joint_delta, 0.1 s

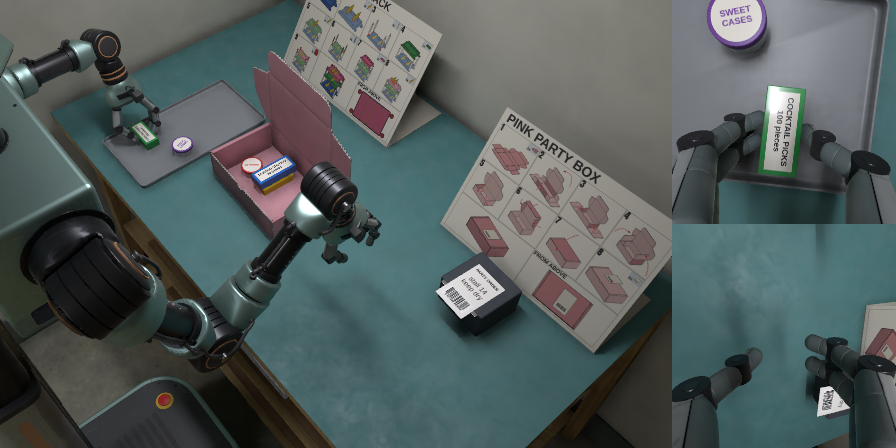R joints 17 -5 113 -2 -114 0, 523 -207 167, 29 5 -96, 96 -1 29, 40, tips 0 -29 145, 12 28 146, -12 28 146. L joints 1 49 79 69 -85 -6, 421 466 24, 4 -34 -94, -100 -7 -1, 30, tips 0 22 145, 12 -24 147, -12 -27 146. Torso joints 756. Base. Camera -4 -785 1231, 40 47 -79, 77 -64 0

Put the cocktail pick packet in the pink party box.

R500500501500500500501t500500500i500500500m500500500 L492522525521490523485t500491497i500510497m500506499 B500500500
